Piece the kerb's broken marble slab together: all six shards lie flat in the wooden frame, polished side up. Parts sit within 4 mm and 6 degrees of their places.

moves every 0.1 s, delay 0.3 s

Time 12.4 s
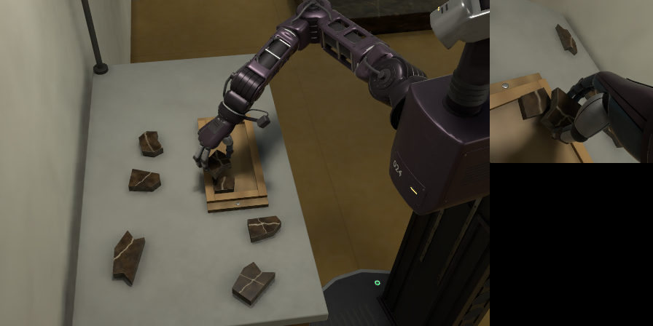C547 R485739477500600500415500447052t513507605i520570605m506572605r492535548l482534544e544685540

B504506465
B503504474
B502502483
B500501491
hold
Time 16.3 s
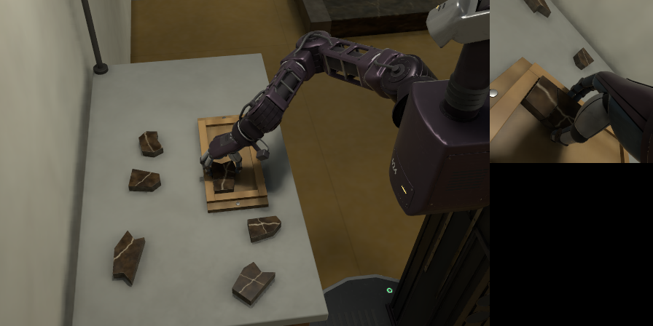C547 R488749476499600506400500496056t513504604i520571605m505573605r492534548l482534544e545703533

R498480501500499500500r500500504e496482504
R488474506500497500500r500499504l500500501e495473506
R473478515499494500500l500500501e498476506
R458486523498491499500r500500502l500500501
R449493528498489499500l500500501
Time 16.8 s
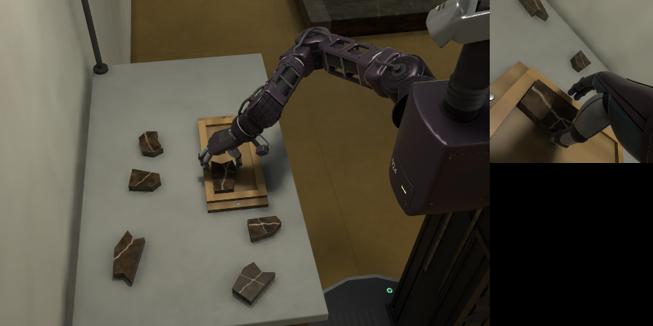C547 R487744476499600506400500495063t513501605i520577605m505577605r492534553l482533547e545700534

R445497530498488500500l500500501
R443499530498487500500l500500502
R444499530498487500500
R445500530498488501500
R452504526498490501500
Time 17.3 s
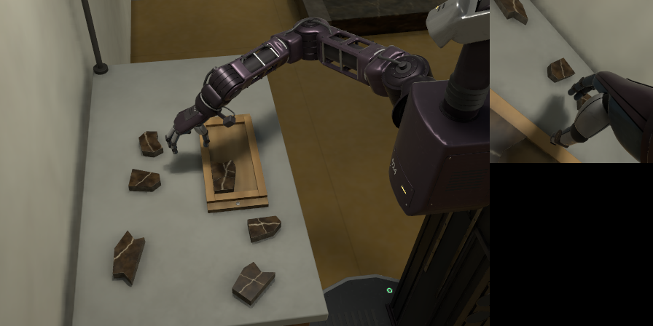C547 R465739489500600503402501479063t512501605i520577605m505577605r492534556l482533549e542694534

R461510521499491501500
R474517514500494501500
R487521507500497501500
R497518501
R501510499
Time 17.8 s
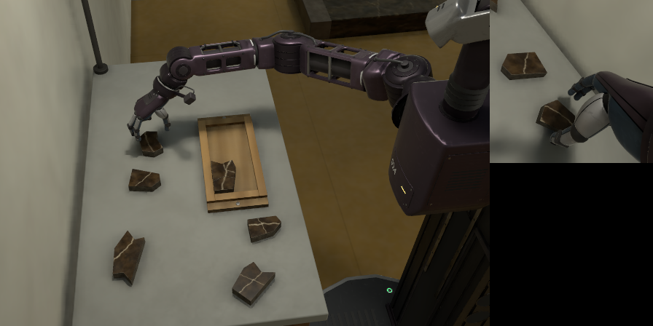C547 R443741502501600500407500462063t512501605i520577605m505577605r492534556l482533550e529695522

R501502499
R501500499
hold
hold
hold
hold
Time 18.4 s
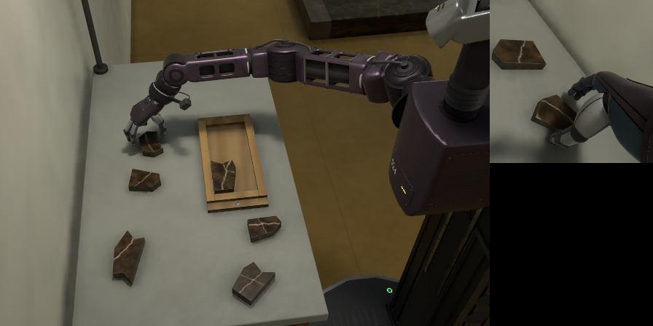C547 R439747504500600500408500460063t512501605i520577605m505577605r492534556l482533550e525698517

R502498499
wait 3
R501506499t500505500i500496500m500495500
R501513500
R501513499t500505500i500496500m500495500
R500506499t500504500i500495500m500495500
Rt500504500m500495500
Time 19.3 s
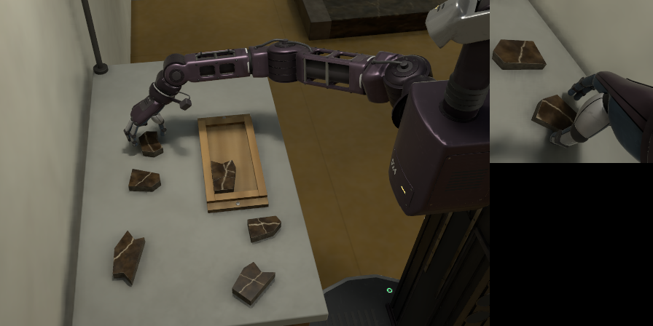C547 R439748504500600500408500460061t512502605i520576605m505576605r492534556l482533550e526698517

R501500500t500504500i500495500m500495500
Rt500504500i500495500m500495500
Rt500504500i500495500m500495500
Rt500504500i500501500m500500499
Ri500498500m500498500
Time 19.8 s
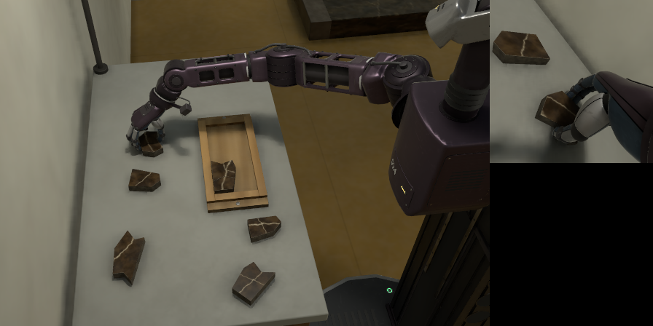C547 R439752504500600500408500460047t513509605i520569605m505568605r492534556l482533550e525700515

Rt501512498i499494499m500494498r500500498l501500498
Rt501520496i499489498m500490497
Rt502520496i499489498m500489497r500500497
Rt502521495i499488498m500488497l501500498
Rt502521496r500500498
Rr500500498l500500498
Rr500500498l500500498
R502491499
R503478499m499490498r500500498l500500498
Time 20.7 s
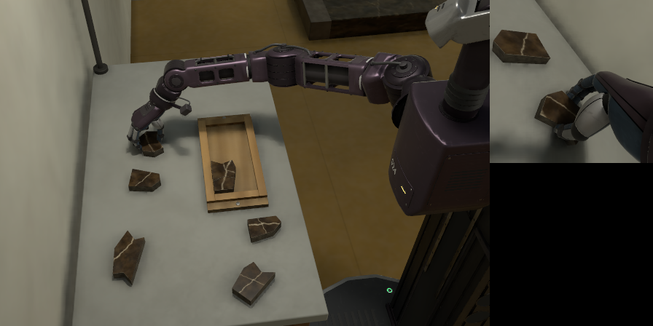C547 R439752504500600500408500460040t513513604i520566605m506564605r492534552l483533547e525700515

R511467497500501500500
R527464493500503500500
R545472490500505500500r500501498l500501499
R559485487500507500500
R565495485500508500500
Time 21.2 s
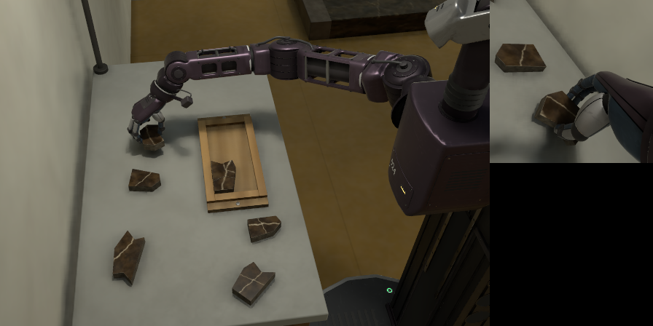C547 R441744503500600500408500461040t513512604i520565605m505564605r492534549l482533544e527697519

R565499484500507499500
R561500485499507499500r499501499l500501499
R553501487499506499500
R542505490499505499500
R528510493
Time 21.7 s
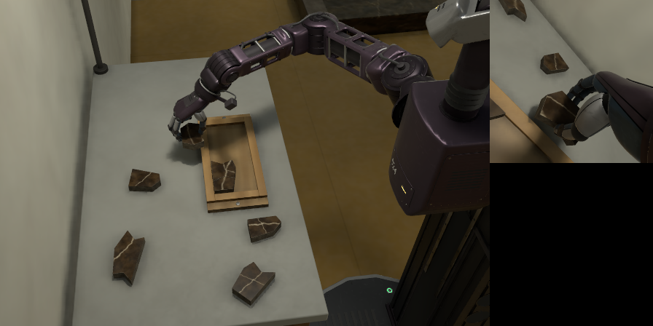C547 R470738497499600501404499472040t513512604i520565605m505564605r492535548l482534543e547692538

R515511496500501499500
hold
R502501498
hold
hold
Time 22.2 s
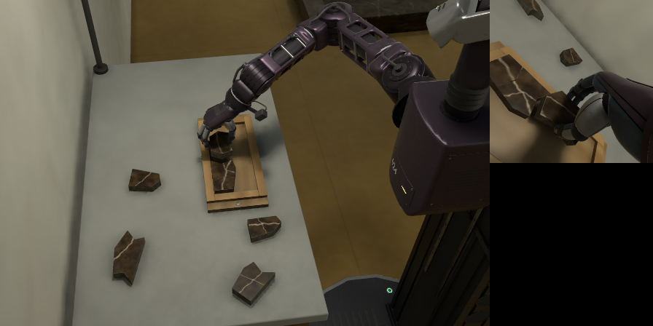C547 R485742493500600500403500478040t513512604i520565605m505564605r491535547l482535542e557689543

R500501499
R499505500
R499512500
R500517499501500501500
R500515497
R499508495
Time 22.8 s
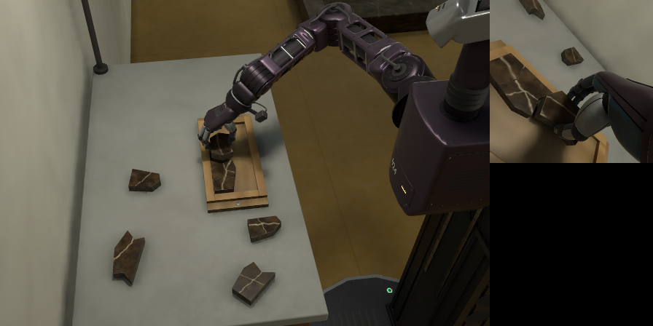C547 R485743493500600500403500477040t513512604i520565605m505564605r491535547l482535542e557689543

hold
Rt501522495r500501500
hold
hold
R500499499t500511499i500494500m500495499
